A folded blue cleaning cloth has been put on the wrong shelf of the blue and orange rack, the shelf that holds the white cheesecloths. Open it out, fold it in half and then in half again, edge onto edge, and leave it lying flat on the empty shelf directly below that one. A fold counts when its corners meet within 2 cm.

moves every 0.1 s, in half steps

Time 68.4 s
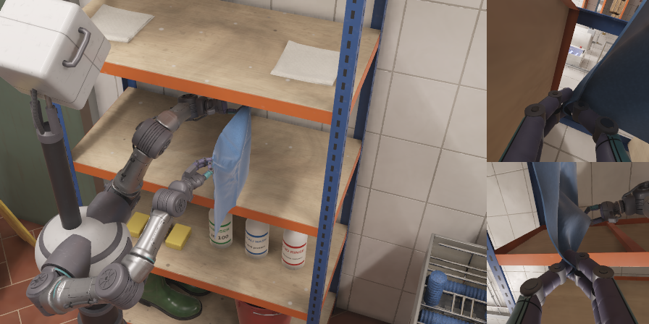C541 R481770559551503586414498552000t500499597i508502598m492499597e432791479 L504770622595476478518595474000t500503597i508499599m492499598e444769581

R476500587500500500500 L476500587502486501500e507506555
R468500572500496500500 L468500574515494505500e514512553
R458500558500492500500 L458498558527502509500e506512552
R450502549500488500500 L452500550534506511500e495510555
R449502546499488502500 L448500548536508512500e485510558
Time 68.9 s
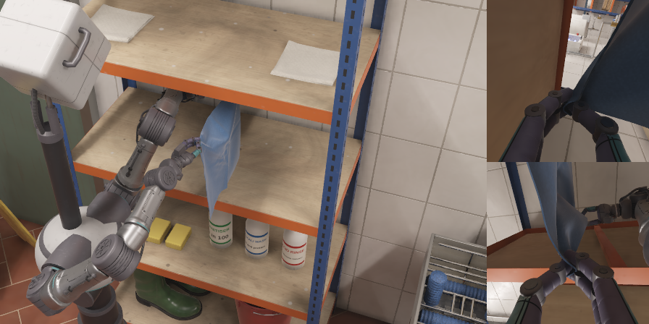C541 R471770578547503588412498547000t500499597i508502598m492499597e429783492 L495770641597484479514599490000t500503597i508499599m492499598e445771596

R449500546499488502500 L448500548535508514500e481512559
R449502546500488500500 L448500548537508514500e478514560
R449502546500488500500 L449498546538508512500e474516561
R449502546500488500500 L449498546536508512500e469520562
R455500542500488500500 L453500541532508511500e471524558
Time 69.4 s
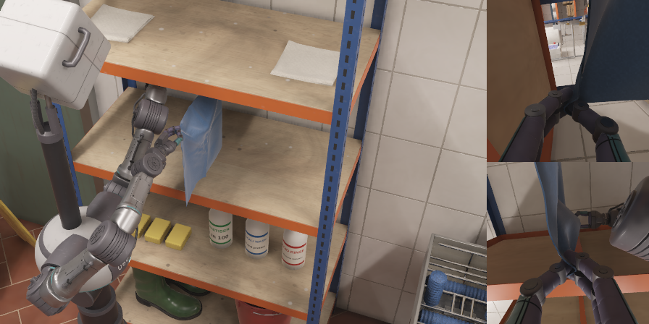C541 R458771591537504593407497537000t500499597i508502598m492499597e426780499 L481770654595505470502597524000t500503597i508499599m492499598e438775612

R471500524e501502517 L473502525521504507500
L491500508
hold
hold
hold
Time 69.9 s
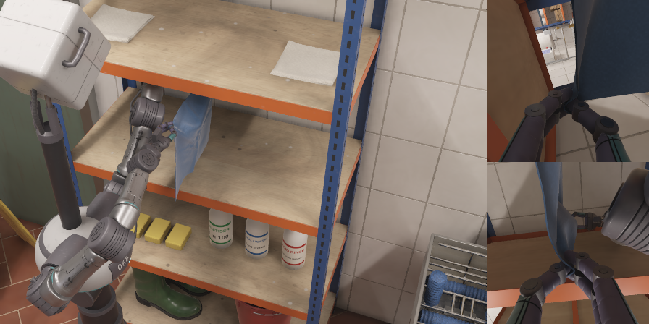C541 R454771594534504594406497534000t500499597i508502598m492499597e426780501 L478771657594511469500595532000t500503597i508499599m492499598e436777616

hold
hold
hold
hold
hold
